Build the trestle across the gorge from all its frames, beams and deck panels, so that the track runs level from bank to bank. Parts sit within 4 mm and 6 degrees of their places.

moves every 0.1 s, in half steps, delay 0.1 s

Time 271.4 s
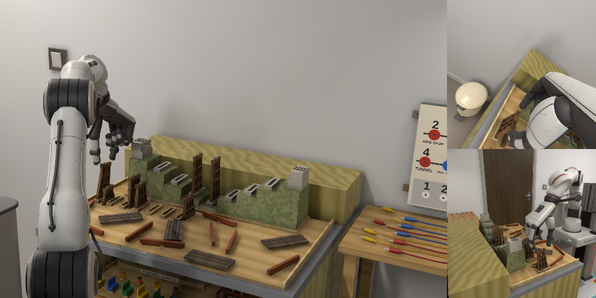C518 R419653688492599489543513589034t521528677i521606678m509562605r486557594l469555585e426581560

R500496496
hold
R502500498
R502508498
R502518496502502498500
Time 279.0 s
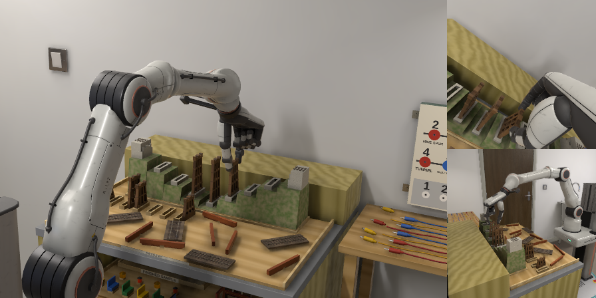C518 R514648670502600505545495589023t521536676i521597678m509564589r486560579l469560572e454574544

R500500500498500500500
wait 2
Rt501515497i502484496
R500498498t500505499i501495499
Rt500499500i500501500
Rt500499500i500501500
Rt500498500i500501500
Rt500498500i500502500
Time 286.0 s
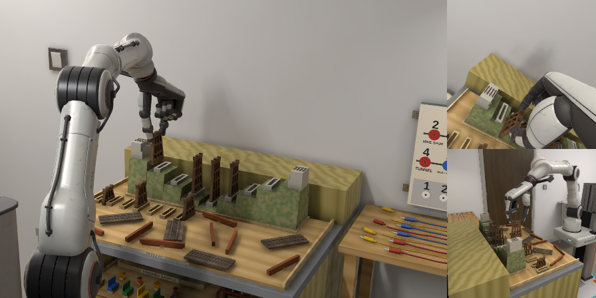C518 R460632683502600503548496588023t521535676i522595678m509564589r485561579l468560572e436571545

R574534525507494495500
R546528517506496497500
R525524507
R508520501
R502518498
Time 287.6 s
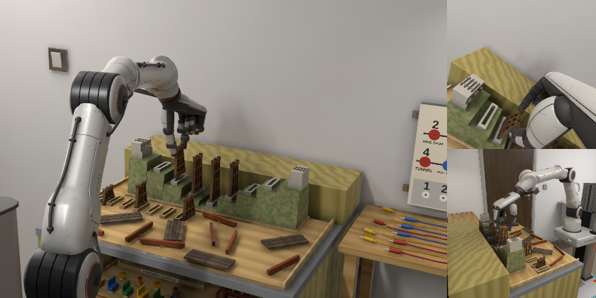C518 R473644689504600508543491590023t521535676i522595678m509564589r485561579l468560572e441574550

R502508496
R501508494
R499504494
R502502498496500500500
R505506505490500503500
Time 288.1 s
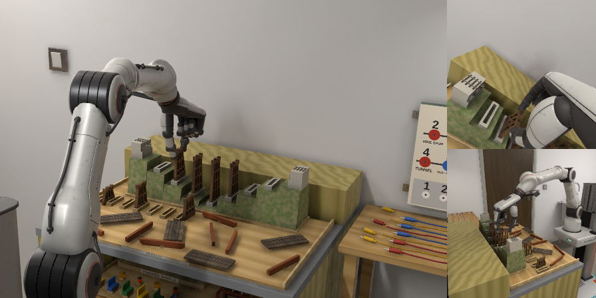C518 R473646689505600508544490589023t521535676i522595678m509564589r485561579l468560572e441574550

R507510511489500505500
R507512511489500505500
R504506503
hold
hold
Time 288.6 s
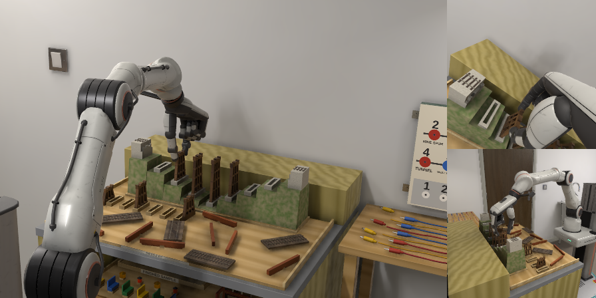C518 R474649691501600499544500590023t521535676i522595678m509564589r485561579l468560572e443580557

R500498498t501510498i501490498
R500496498t500499500i500499500
Ri500501500
Rt500499500i500501500
R502498498t500499500i500502500
Rt500498500i500502500
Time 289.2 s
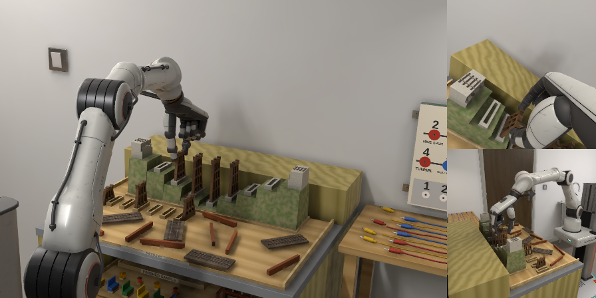C518 R474649691501600500544500590027t521533677i522598678m509564589r485561579l468560572e443579557

Rt500494500i500507500m500498506r500497504l501497503
Rm500499508r500498504l500498504
Rt500497500m500499508r500497509l501497508
R500496498m500500509r500500506l501499505
R500486498m500499508r500499504
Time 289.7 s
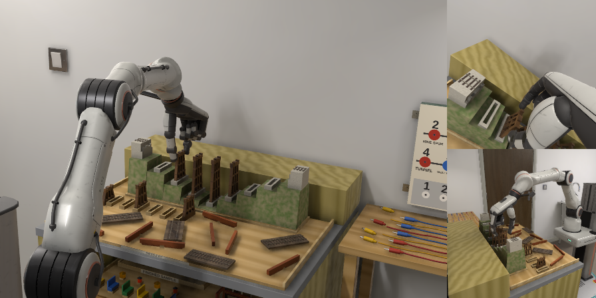C518 R474649691501600500544499590035t521528676i522605679m509563597r485558585l469557577e443580557

R500472496r500500503l501500502
R493450491t500501500r500500503l501500502
R482440484m500500501r500500503l501500502
R460454467r500500503l500500502
R439484449l500500502
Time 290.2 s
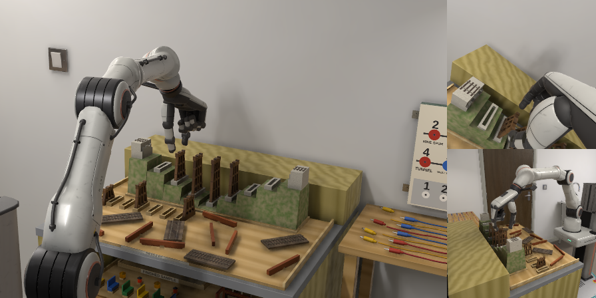C518 R472640690501600500544499590034t521528676i522605679m509561605r486558591l469556582e442578555

R427512442498498502500r500499502l501499502
R429534442
R433554446
R440562451
R457570463
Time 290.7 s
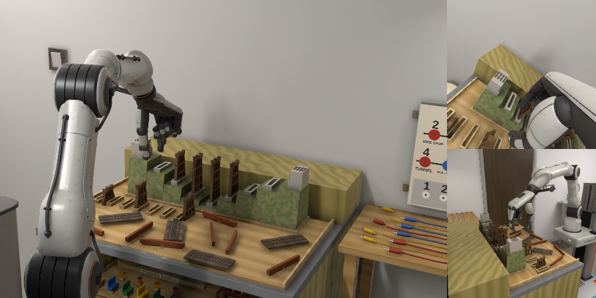C518 R454644676501600500543499590034t521528676i522605679m509562605r486557594l470555585e435569540

R473570477
R489552489
R495534495500500502500
R502514496
hold
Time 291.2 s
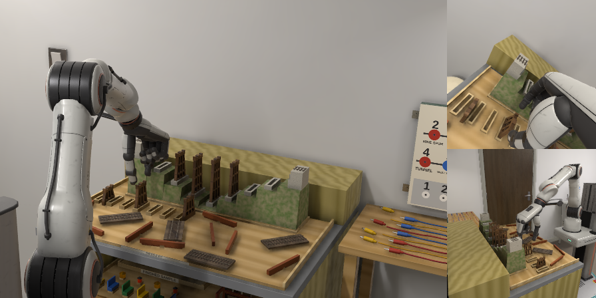C518 R447660670500600500543500590034t521528676i522605679m509562605r486557594l470555585e433568538

hold
hold
R500508498
R500518498
R502524496498500500500
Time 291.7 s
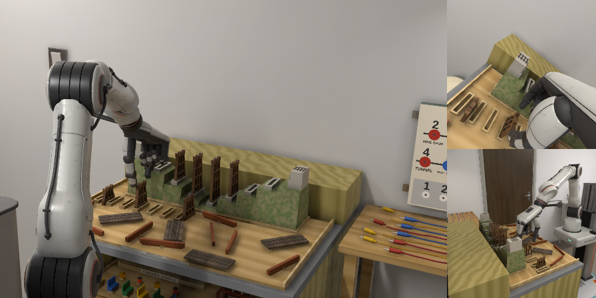C518 R447662670500600500543500590034t521528676i522605679m509562605r486557594l470555585e433568539

R502520496t500503500i499496499
R502512498t500505500i499494499
R502504498
Rt500504500i500496500
Rt500504500i500496500
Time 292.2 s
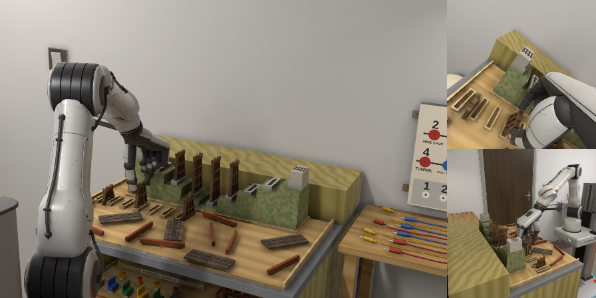C518 R447667670500600499543501590027t521533676i521600678m509561605r486557594l470555585e433569540

Ri500496500
Rt500499500i501500500
Rt501507499i501493499m499500499r500500498l500501498
R500498498t501515497i501486497m500500496r500500496l501500496
Rt502520495i502481495m500500495r500500496l501501496
Rm500500495r500500496l501501496
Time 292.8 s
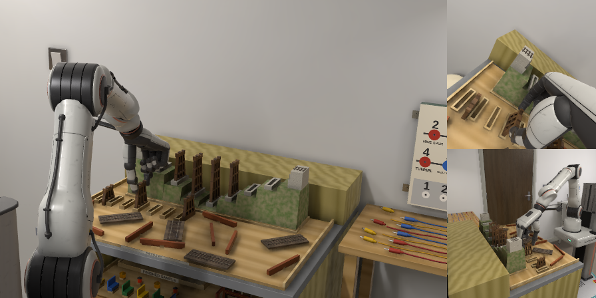C518 R447667670500600499543501590022t521536676i521597678m509562602r486557591l470556582e433569540

R502494496t502520495i503480495m500500495r500500496l501501496
R502486496m500500496r500501496
R502478498m500500496r500501496l500501497
R500472498m500500496r500501496l500501497
R500476496m500500496r500501496l500501497
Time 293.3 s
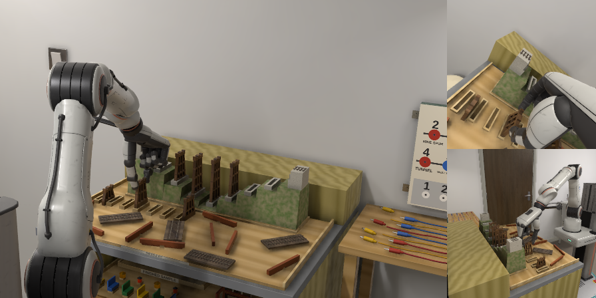C518 R447664670500600499544501590022t522537676i522597678m509562595r486558585l470557576e433568540

R500486496m500501496r500501496l500501497
hold
Rm500502498r499502498l500501498
hold
R503492496
R507482495m500500499r500502499
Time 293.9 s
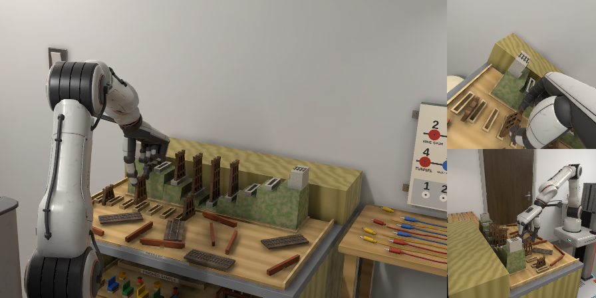C518 R447662670500600499543501590023t522537676i522597678m509564590r486560580l469559572e433568539

R521468491
R544460483
R567458474
R585464468
R593470467
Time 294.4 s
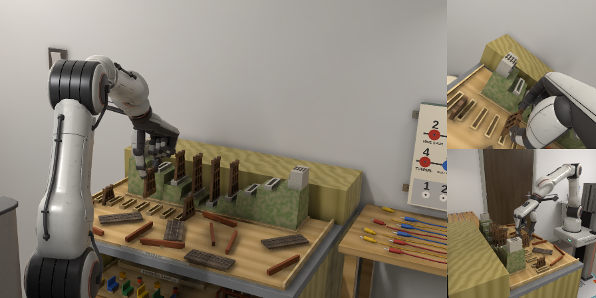C518 R456654667500600499543501590023t522537676i522597678m509564589r486561579l469559572e435566535

R594474464
R594476464
R594476464
R596474464
R596474464
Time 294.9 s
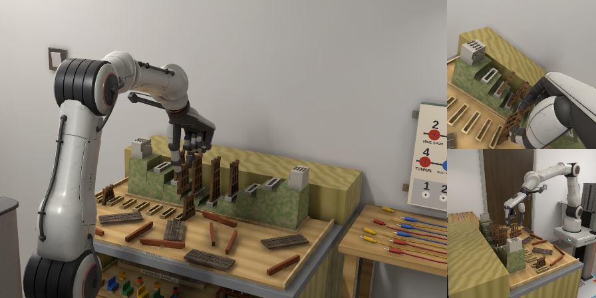C518 R481647658499600499543501590023t522537676i522597678m509564589r486561579l469559572e440565529

R593476467
R593478467
R595474472
R595472483
R590472507
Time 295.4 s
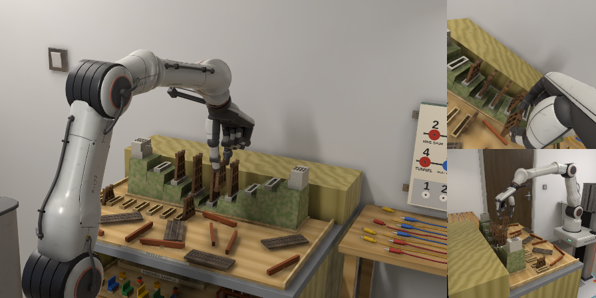C518 R508641650499600499543501590023t522537676i522597678m509564589r486561579l469559572e447566529

R577474539
R560484561
R544502567
R529516553
R511522527
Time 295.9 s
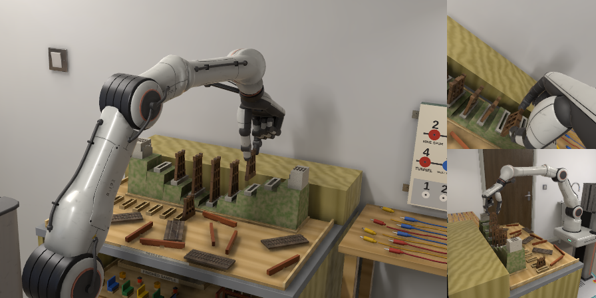C518 R527637661499600498543502590023t522537676i522597678m509564589r486561579l469559572e460576544

R501522506
R496520498
R498516498
R498512498
R500508498502500500500
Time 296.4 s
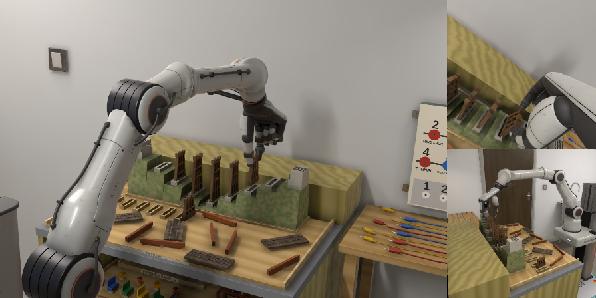C518 R529643664500600499544501590023t522537676i522597678m509564589r486561579l469559572e461578547

R500504498
R500502498
hold
hold
hold
